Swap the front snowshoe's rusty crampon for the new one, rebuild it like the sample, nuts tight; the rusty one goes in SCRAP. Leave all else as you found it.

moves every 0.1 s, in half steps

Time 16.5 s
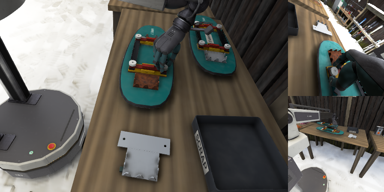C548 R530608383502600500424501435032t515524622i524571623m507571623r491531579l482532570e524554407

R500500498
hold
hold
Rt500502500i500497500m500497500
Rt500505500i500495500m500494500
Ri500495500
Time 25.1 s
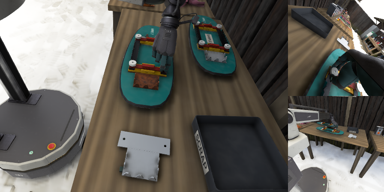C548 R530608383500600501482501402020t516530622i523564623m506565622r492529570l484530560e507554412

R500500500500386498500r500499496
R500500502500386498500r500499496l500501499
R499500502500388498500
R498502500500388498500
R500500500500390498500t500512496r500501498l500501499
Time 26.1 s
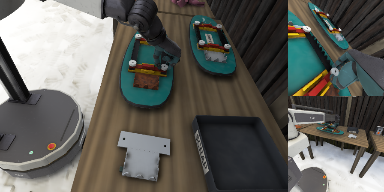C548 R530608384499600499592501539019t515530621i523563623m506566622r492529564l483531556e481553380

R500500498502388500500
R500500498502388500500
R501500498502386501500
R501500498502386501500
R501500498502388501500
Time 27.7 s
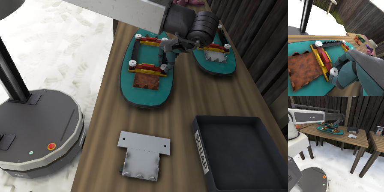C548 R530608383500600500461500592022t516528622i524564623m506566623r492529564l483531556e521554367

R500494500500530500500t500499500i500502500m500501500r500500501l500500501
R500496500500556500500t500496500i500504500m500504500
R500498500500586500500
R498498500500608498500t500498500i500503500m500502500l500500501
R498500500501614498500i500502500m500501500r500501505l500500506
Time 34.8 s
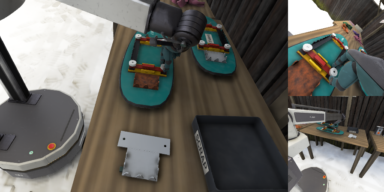C548 R530607383500600500507500600030t516524621i523569624m506569622r492528565l483531556e509553364

R499500502502614500500m500502500l500499507
R500500500501614498500r499502509l499501509
R502500500500614498500t499500500i500501500l500501505
R500500500500614498500r499502505l500501503
R500500500498612499500r500501503l500501505
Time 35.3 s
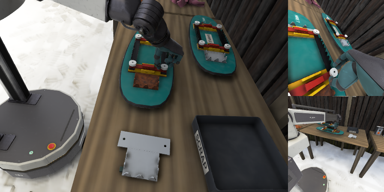C548 R530607383499600501587501550032t515524622i523571623m506571622r491530575l483531565e483552377

R502500500498608499500
R502500501498606499500l500501504
R502500501498604499500l500501502
R504498499498606499500
R504498499498610500500
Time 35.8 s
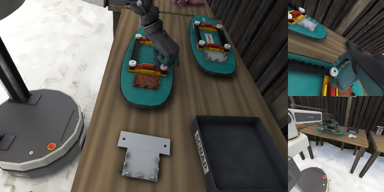C548 R530607384500600502583501444032t515524622i523571623m506571622r492531578l482532570e481552400

R503500497498612500500
R503500497496612501500
R501498498497612503500
R501498498499614502500
R501500498499614502500
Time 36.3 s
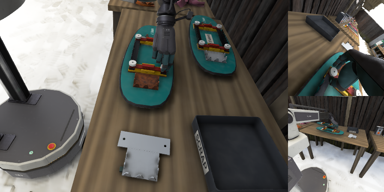C548 R530607383501600501502501400032t515524622i523571623m506571622r492531578l482532570e504552412

R502504500501614504500
R501506498501612504500
R501506498499590504500
R501502498499546504500
R500500498500514502500
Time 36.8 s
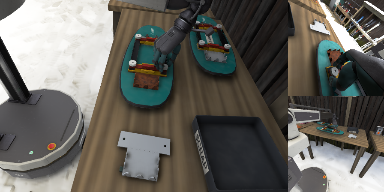C548 R530608383500600500420500441032t515524622i523571623m506571622r492531578l482532570e526554405

hold
hold
Rt500503500i500498500m500498500
Rt500504500i500496500m500497500
Rt500504500
Rt500504500i500496500m500497500
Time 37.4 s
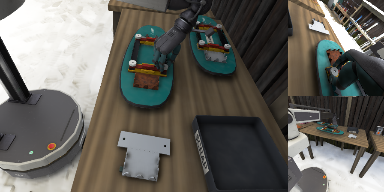C548 R530608383500600500419500441026t515527622i523568623m506568622r492531578l482532570e526554405

Rt500504500i500496500m500497500
Rt500499500i500496500m500497501
Ri500501500m500497501
Ri500501500m500496500
Rt500501500i500498500m500499500
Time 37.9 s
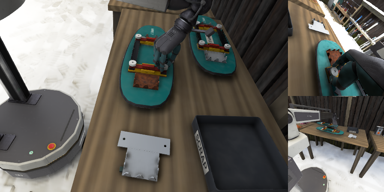C548 R530608383500600500419500441024t515527622i523566623m506564623r492531578l482532570e526554405

Rt501506499i500495500m500498499r500500499l500500499
R502500500t501507498i500494499m500497498r500499496l501499497
Rt501507498m500496498l501499496
R502500500500488500500t501508498i499494499r500499496l502499496
R501500498502464500500t501509498i499493499m500495499r500499496l502500496
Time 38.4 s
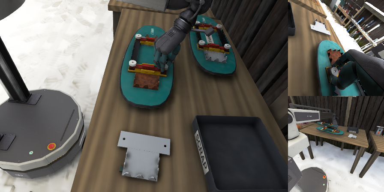C548 R530608383500600500424500435021t515529621i524565623m506564623r492530574l483531565e525554406

R501500498502438500500t501510497i499492498m500494498r500499496l501500496
R500500500500412500500t501511497r500499496l501499496
R500500500500394498500i499492498r500499496l501499496
R500500502500388498500t502513496m500493497r500499496
R500500502498388499500r500499496l500500498
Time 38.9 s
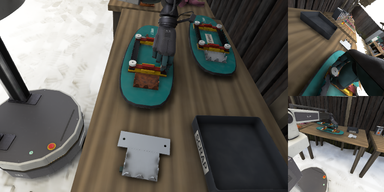C548 R530608383499600501494501400020t515529622i524564623m506564623r492529569l484530560e504553412

R500500502500388498500i498491498r500499496
R500500502501388498500m500494498r500500496l500501499
R500500502501388498500
R500500502501390498500
R500500500501396498500
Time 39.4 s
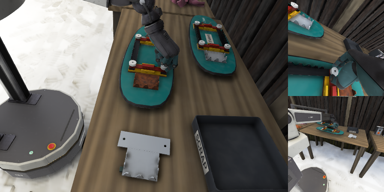C548 R530608384499600500589501455020t515530621i524565623m506564623r492528566l483531557e481553400

R498500500501398498500r500501497l501500500
R498502500501396498500
R500500500504392499500
R500500500504392499500
R500500500504390499500
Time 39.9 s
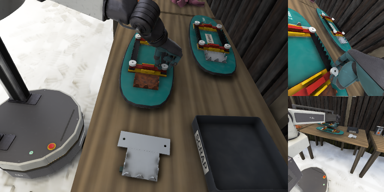C548 R530608383500600499586500550020t515530621i524565623m506564623r493529564l484531556e483553377

R500500500502388500500
R500500500500386502500
R500500500500388502500
R500500498502390501500
R500500498500390502500
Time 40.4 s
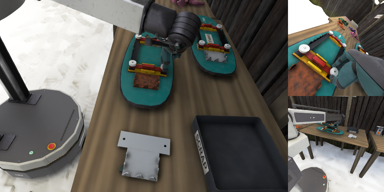C548 R530608383501600500497500600020t515529622i524564623m506564623r493529564l484531556e508554364

R500500498500400502500
R500498498500440502500
hold
hold
Rt501512496i499492498m500495498
Rt500506498i500496499m500497499r500500499
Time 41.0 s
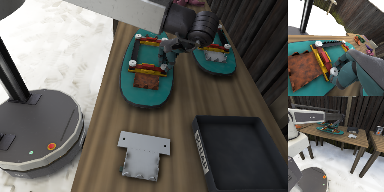C548 R530608383500600500460500592020t515529622i524564623m506564623r493529564l484531556e521554367

Rt500499500i499500500m500501500r500500499l500500499
R500498500500502500500i500501500r499500500l499500500
R500494500500506500500t500499500r499500500l500500501
R500494500500520500500i500501500m500501500r500500501l500500501
R500494500500542500500t500499500i500501500m500501500r501500500l501500500
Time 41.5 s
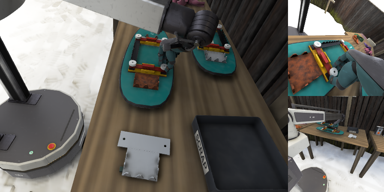C548 R530607383500600500467500594024t515527622i524566623m506565623r492529565l483531556e519553366

R500496500500574500500t500496500i500504500m500504500
R498498500500600500500t501496500r500500499
R498500500500610500500i500503500m500503500r500500501l500500502
R500500500500614498500t501500500i500502500m500502500r499501506l500499505
R502500500500614498500t500501500l499501507
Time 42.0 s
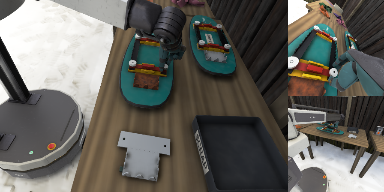C548 R530606384499600500554501584032t516523622i524570623m506570623r493529567l483530558e496552367

R500500500500614498500l499501510
R500502500500614498500r499501503
R500500502500612498500r499501503l500501504
R502500500498610499500r499501503l500501502
R502500500498606499500r500501503l501501502
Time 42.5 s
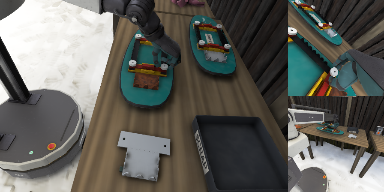C548 R530607383499600501600501494032t515524622i524571623m506570623r491531574l481532567e479552387

R502498501498604499500r500501503l501501502
R504498501498606499500l501501502
R504498499498610500500r500500502
R503498497496614501500l500500501
R503498497496614501500l500500501
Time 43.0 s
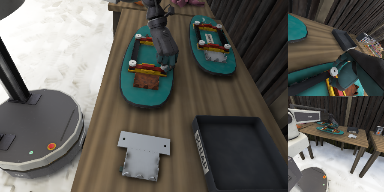C548 R530607384500600502547502412032t515524622i524571623m506570623r491532578l482533569e489552408

R503500497498612500500l500500501
R503500497499614502500
R502500500499614502500
R502504500499614502500
R501508498501612504500
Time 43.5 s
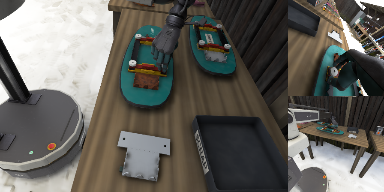C548 R530607383502600500445501417032t515524622i524571623m506570623r491532578l482532570e517553410

R501506498501578504500
R501500498501532504500
hold
R500500500
R500502500500500500500i500499500m500499500
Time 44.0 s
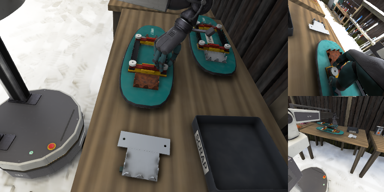C548 R530608383500600500419500441032t515524622i524571623m506570623r491532578l482532570e526554405

Rt500504500i500495500m500496500
Rt500505500i500494500m500495500
Ri500494500m500495500
Rt499504500i500494499
Rt499504500i500499499m500500499
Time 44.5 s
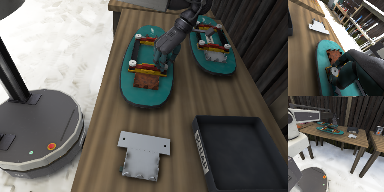C548 R530608383500600500419500441023t516528622i524566623m506566623r491532578l482532570e526554405

Rt500501500i499498500m500498499
Rt501506498i499495499m500495498r500499498l501500499
Rt501511496i499491498m500491497r500499496l501499496
Rt501513495i499491498m500491497l502499496
Rr500499496l502499496
R501498498500482500500r500499496l501500496
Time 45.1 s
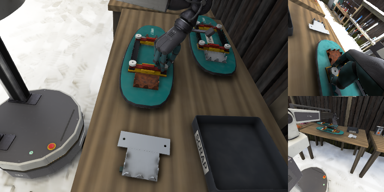C548 R530608383500600500419500441020t515530621i524564623m506565623r492531575l483531566e526554405

R500500498500458498500t501512496r500499496l501499496
R500500500500430498500r500499496l501499496
R500500500500404500500r500499496l501500496
R500500500500390500500
R500500500500388498500r500499496l500500498
